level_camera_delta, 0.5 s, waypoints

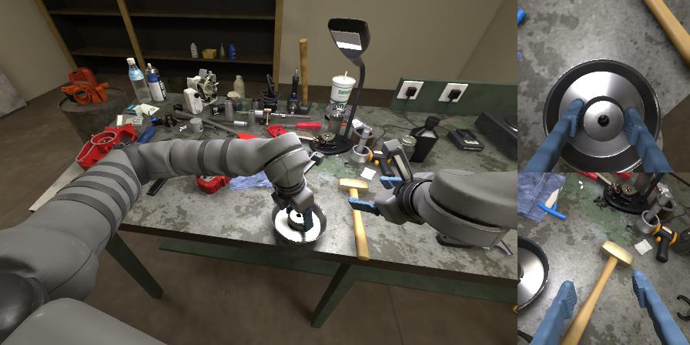R 268 388 347, 4 71 71, 84 -41 36, 75. L 109 487 352, 26 95 17, 54 0 -84, 52. Camera 532, 0 68 73, 100 0 0

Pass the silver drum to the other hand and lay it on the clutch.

R500500500 L499494499500500500518
